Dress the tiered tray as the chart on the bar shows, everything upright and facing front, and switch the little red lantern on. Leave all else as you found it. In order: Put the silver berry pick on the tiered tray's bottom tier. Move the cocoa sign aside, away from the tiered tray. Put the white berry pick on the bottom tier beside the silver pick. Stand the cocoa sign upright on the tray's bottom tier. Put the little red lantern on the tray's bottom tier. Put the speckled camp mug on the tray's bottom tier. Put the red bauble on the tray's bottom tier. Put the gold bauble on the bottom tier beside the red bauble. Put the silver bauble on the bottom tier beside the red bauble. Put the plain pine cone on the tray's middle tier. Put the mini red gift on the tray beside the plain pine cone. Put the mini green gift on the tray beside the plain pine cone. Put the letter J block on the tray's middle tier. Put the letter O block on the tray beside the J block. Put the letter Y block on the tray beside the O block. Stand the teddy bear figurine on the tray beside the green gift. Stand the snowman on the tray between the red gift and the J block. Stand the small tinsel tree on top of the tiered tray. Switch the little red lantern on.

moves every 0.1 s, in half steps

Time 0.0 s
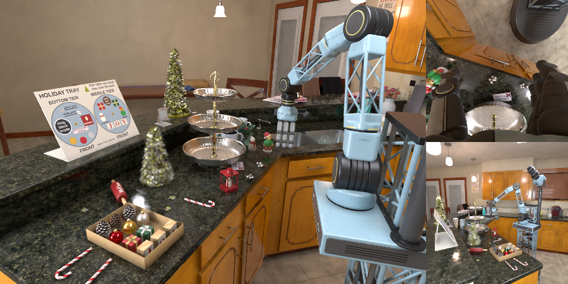C521 R596625600500600500477500403152t500408676i530590678m500590678r470590678e632491512

hold
R500498500
R500492500e500492500
R500484500e500484500
R500478500e501476501
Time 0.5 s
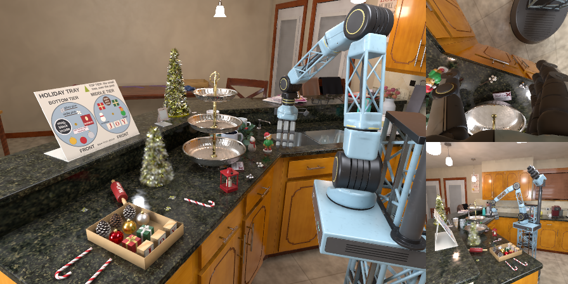C521 R596623600500600500477500403152t500408676i530590678m500590678r470590678e632489512

R500472500e501472501
R500464500e500464500
R500456500e499458499
R500450500e498454496
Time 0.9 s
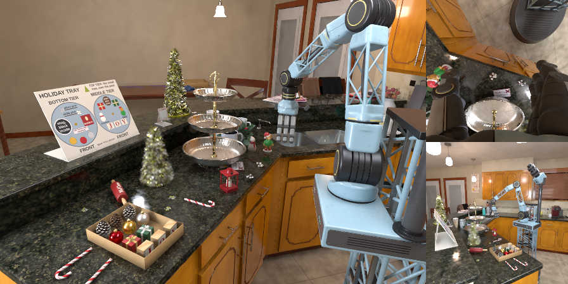C521 R596617600500600500477500403152t500408676i530590678m500590678r470590678e632482512

R500446500e498454493
R500452500e500456497
R500454500e500456500
R500458500e501456501
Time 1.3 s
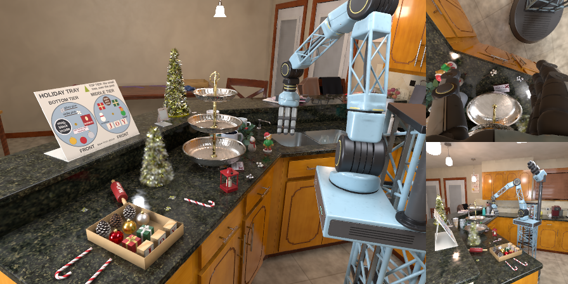C521 R596606601500600500477500403152t500408676i530590678m500590678r470590678e632473511

R500456500e500456500
R501458499e500456500
R500456500e500456500
R500454500e500456500
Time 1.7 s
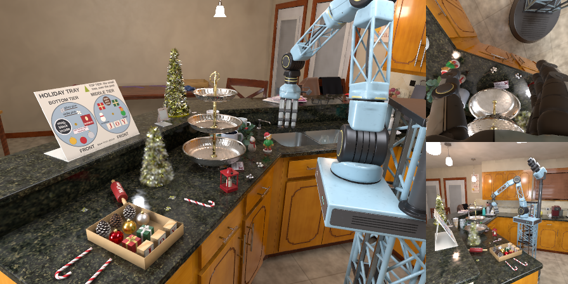C521 R596597601500600500477500403152t500408676i530590678m500590678r470590678e632464511

R500456500e500456500
R500456500e500456500
R499458499e500456500
R500458500e500456500
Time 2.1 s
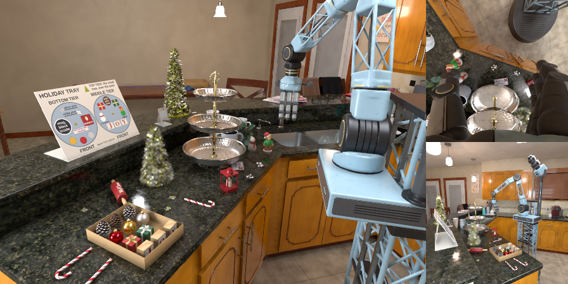C521 R596587601500600500477500403152t500408676i530590678m500590678r470590678e632455511

R500456500e500456500
R500454500e500456500
R500456500e500456500
R500458500e501456501
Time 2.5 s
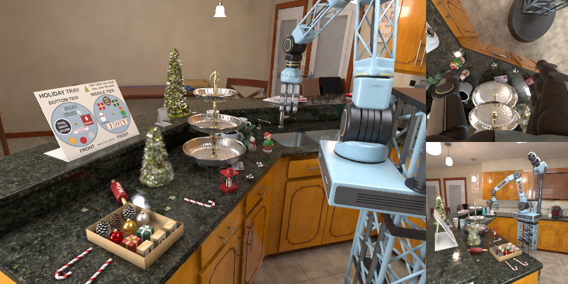C521 R596578601500600500477500403152t500408676i530590678m500590678r470590678e632446511

R500456500e500456500
R500456500e500456500
R499454499e500456500
R499458499e500456500
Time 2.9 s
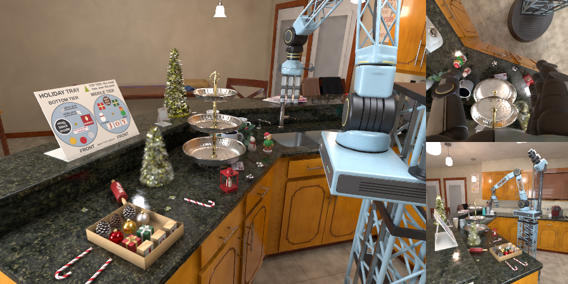C521 R596569600500600500477500403152t500408676i530590678m500590678r470590678e632436511

R500456500e500456500
R500456500e500456500
R500456500e500456500
R501458499e501456501
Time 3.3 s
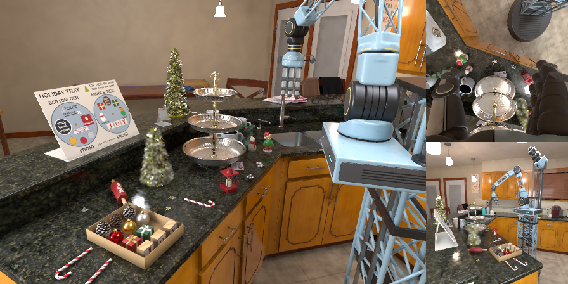C521 R596560601500600500477500403152t500408676i530590678m500590678r470590678e632427511

R500456500e500456500
R500456500e500456500
R500456500e500456500
R500456500e500456500
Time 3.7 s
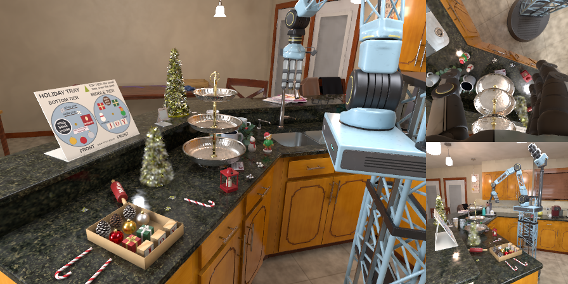C521 R596551600500600500477500403152t500408676i530590678m500590678r470590678e632418511

R500456500e500456500
R500456500e500456500
R500456500e500456500
R500456500e500456500
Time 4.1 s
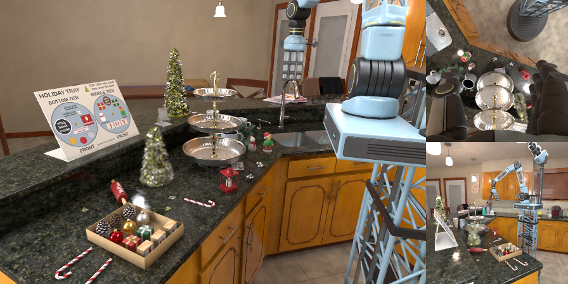C521 R596542601500600500477500403152t500408676i530590678m500590678r470590678e632409511

R500462500e502458504
R500470500e503460508
R500478500e502468507
R500484500e500480503
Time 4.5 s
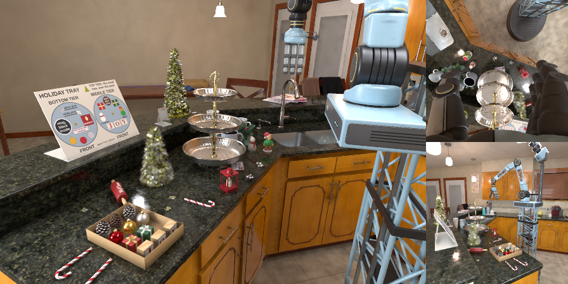C521 R596536601500600500477500403152t500408676i530590678m500590678r470590678e632401512

hold
hold
hold
hold
